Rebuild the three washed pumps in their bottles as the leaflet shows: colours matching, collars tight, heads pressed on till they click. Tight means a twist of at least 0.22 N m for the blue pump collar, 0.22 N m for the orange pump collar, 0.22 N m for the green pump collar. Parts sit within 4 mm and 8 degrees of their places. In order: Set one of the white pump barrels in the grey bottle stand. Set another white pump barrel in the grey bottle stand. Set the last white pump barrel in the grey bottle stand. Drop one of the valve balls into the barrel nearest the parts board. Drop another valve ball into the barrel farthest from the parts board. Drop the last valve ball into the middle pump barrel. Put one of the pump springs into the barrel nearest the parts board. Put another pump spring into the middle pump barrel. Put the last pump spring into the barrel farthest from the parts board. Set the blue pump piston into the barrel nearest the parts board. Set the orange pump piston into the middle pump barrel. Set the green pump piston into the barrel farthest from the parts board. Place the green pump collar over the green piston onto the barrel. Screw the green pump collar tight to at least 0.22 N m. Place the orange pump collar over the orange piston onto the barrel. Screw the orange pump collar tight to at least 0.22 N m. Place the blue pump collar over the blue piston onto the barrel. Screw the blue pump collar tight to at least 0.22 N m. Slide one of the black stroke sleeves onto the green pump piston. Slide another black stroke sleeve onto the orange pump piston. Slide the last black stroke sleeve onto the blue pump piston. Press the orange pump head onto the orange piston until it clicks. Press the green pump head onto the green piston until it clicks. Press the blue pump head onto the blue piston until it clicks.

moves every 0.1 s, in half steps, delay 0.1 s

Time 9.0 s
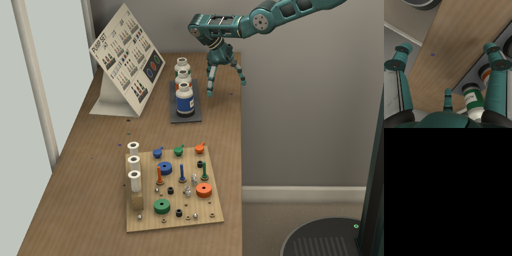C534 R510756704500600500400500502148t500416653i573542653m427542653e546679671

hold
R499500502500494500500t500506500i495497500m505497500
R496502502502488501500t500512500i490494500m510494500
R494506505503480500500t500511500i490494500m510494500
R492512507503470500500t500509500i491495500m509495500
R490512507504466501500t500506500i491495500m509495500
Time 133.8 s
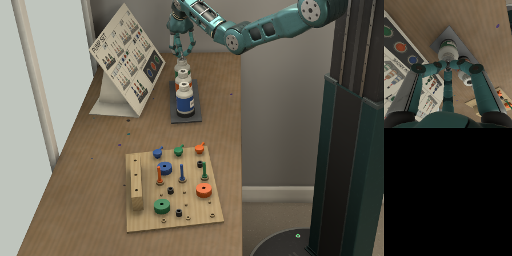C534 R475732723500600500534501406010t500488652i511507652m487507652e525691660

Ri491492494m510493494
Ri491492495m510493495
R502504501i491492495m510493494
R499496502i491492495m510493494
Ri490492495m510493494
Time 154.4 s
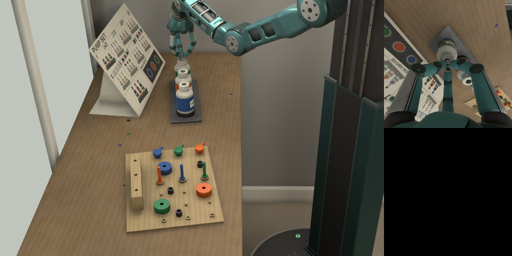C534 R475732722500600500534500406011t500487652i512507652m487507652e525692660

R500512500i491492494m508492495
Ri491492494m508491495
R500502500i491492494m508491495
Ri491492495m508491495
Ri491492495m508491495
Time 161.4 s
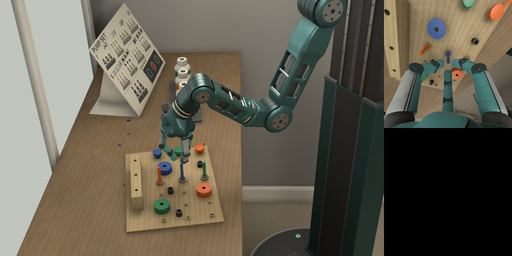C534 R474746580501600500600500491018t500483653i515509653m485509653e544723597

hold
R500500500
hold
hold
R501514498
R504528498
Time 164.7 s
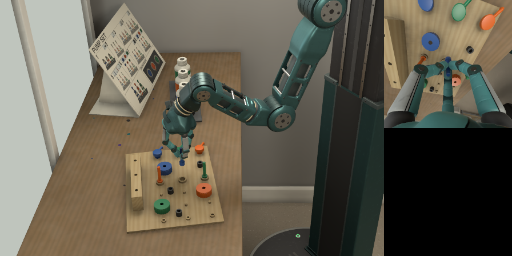C534 R475746593499600500598500479002t500491652i508505652m492505652e546725602

R503466600500528500500
R502466601500528500500
R501466600501528498500
R503466600503528500500
R502466601503528500500
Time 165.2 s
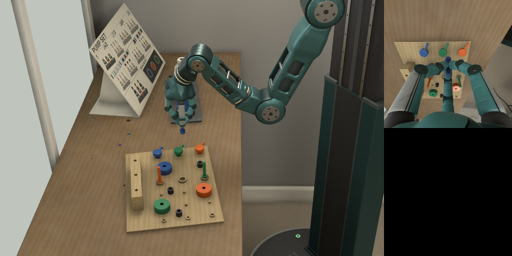C534 R475738618500600499590500456002t500491652i508505652m492505652e541723609

R502468601501528498500
R502468601500528500500
R503468600500528500500
R502466601503528500500
R502468601503526500500
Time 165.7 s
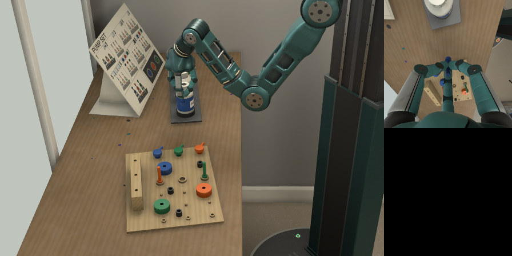C534 R476728649500600499573500431002t500491652i508505652m492505652e532717624

R502472601500526500500
R503478594500526500500
R503494570503520500500
R501512538503512500500
R501514518502506501500
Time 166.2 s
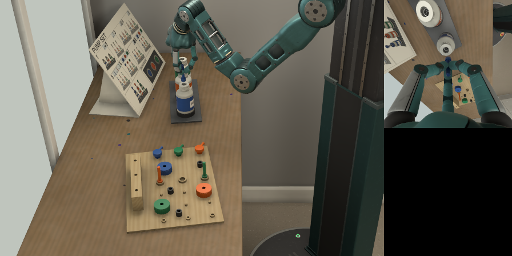C534 R477723673500600499556499417002t500491652i508505652m492505652e528711635

R500508507
hold
hold
hold
R500500500
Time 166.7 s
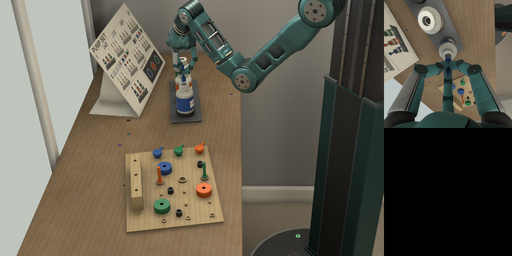C534 R477725674500600500555500416002t500491652i508505652m492505652e529711635

hold
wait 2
R502506501
R502514501
R502520501
R500520500
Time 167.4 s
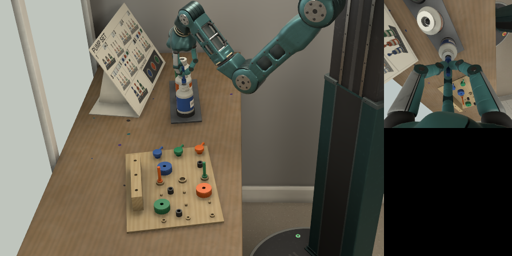C534 R477728675500600500555500416002t500491652i508505652m492505652e530712634

R500512500
hold
hold
R500510500
R501518498
R501524498
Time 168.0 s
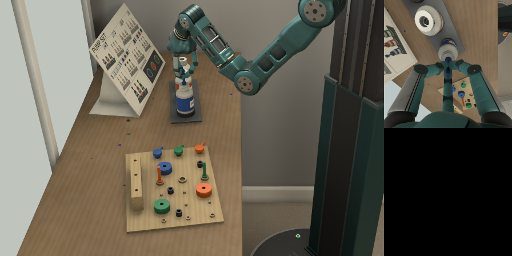C534 R477730675500600500555500416002t500491652i508505652m492505652e532714634

R501524498
R501516498
hold
hold
R500508500
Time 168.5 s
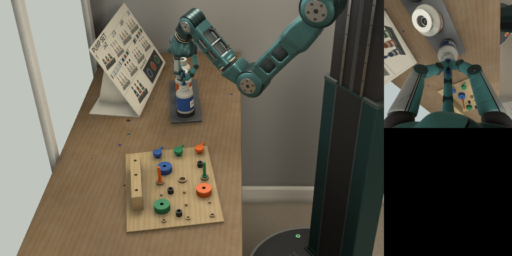C534 R477732675499600501555501416002t500491651i508505651m492505651e532714633

R498502499t500518489i477486483m524487483
R497500500t500506497i491495495m509495495
Rt500499500i501500500m499500500
Rt500499500
Rt500499500i501501500m499501500
R500502500t500498499i501501499m499501499
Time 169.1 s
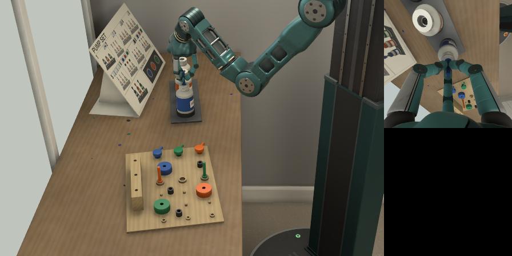C534 R477732675500600500555500416006t500489652i510506652m490506652e532714633

Rt500495500i504502500m496502500
Rt500494500i505503500m495503500
hold
hold
hold
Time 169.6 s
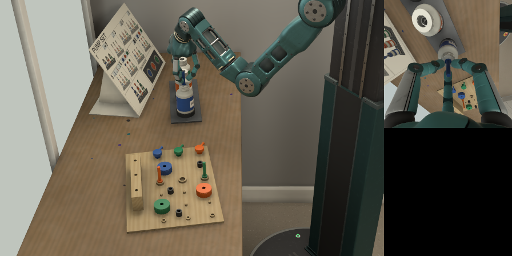C534 R477732675500600500555500416019t500483652i516509652m485509652e532714633

hold
R500476500
R499452494i499500500
R495446474500494500500t500503499i496498498m504497498
R489452447500488500500t500500501i499500500m501500500
R486480422500482500500t500504499i495497498m505497498
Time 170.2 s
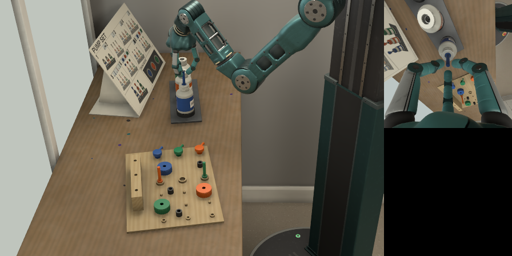C534 R476723671499600500557501418016t500484652i514508651m486508651e527711633

R480506406498476499500t500508496i489494494m511494494
R479520400500474497500t500499500i501501501m498501501
R479524400500476500500t500496502
R479524400499476502500
R480522403498476499500
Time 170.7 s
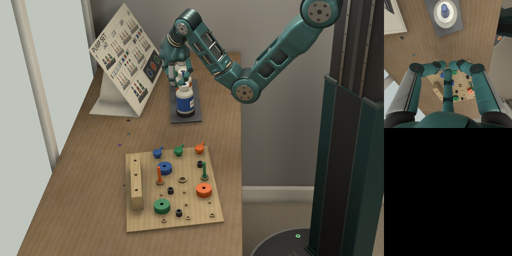C534 R471725645500600500574501432014t500484652i513507651m487508651e528715619

R481524401498474499500
R479524400499474502500
R481524401499476502500
R480524403500476500500
R478524402500476500500
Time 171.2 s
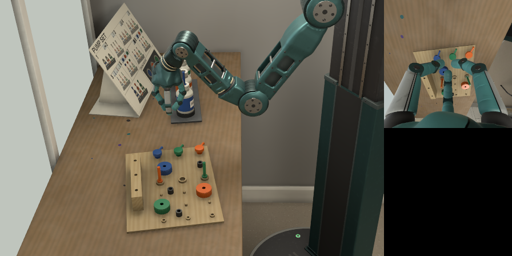C534 R466731620500600500587500450017t500483653i514508652m485509652e530717610

R480524403498476499500
R481524401497476500500
R479526400499476502500
R479530405499476502500
R483532412499478502500
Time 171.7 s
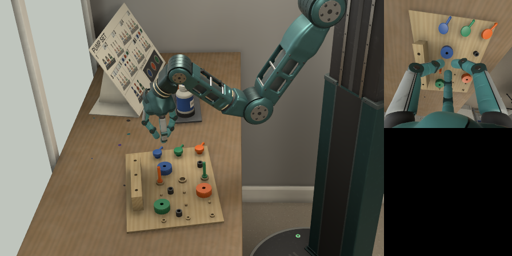C534 R460739590500600501596500474017t500483653i514508652m485509652e530717597

R490534440499484502500
R494532468500492500500
R497522488498496499500
R498510496
R500504500499500502500
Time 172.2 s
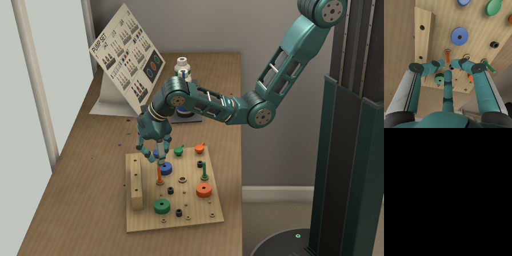C534 R457746578501600500599499484017t500483653i514508652m485509652e531717594

hold
hold
hold
hold
R500514500
